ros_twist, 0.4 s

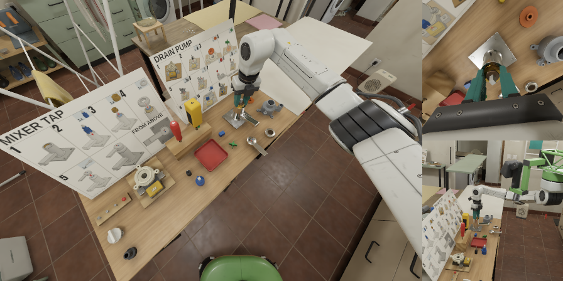R 928 67 109, 0 0 -100, 25 -97 0, 30. Base. Head 0 63. Camera 506 195 573, 45 0 -89, 0 -100 0

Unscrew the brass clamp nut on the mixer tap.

twist: {linear: {x: 0.002, y: -0.001, z: 0.001}, angular: {x: 0.00, y: 0.00, z: 2.00}}
gripper: {position: 0.000}
cmd_vel: {linear: {x: 0.000, y: 0.000}, angular: {z: 0.000}}
head: {pan: 0.00, tilt: 0.00}
